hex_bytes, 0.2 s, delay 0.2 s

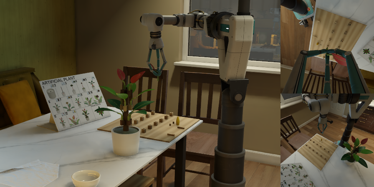R 99 382 2190, 7 99 11, -76 -2 65, 2, tips 0 -7 199, 4 3 199, -8 5 199. Base. Camera 698, 0 22 98, 100 -1 0

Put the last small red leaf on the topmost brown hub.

9EC7766BA7EB81A787FFF800800800800800800800800800800800800
